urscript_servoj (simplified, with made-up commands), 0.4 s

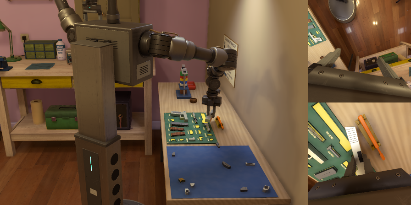R joints 73 38 -105 79 -62 -8 -61, 528 -336 66, 0 0 -100, 21 -98 0, 21. L joints -4 139 22 117 -74 49 135, 366 429 578, 0 0 -100, 0 100 0, 110. Torso joints 867. Base. Camera -1204 -1049 863, 78 51 -36, 54 -84 0
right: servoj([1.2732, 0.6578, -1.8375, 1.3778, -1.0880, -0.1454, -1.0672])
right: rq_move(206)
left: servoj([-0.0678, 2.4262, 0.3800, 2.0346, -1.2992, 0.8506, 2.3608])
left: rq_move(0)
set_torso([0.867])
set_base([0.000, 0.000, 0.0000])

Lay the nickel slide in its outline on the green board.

right: servoj([1.2873, 0.4148, -1.9047, 1.0668, -1.0518, -0.0218, -1.3900])
right: rq_move(226)
left: servoj([-0.0659, 2.4252, 0.3798, 2.0361, -1.2997, 0.8511, 2.3611])
set_base([0.000, 0.000, -0.0002])
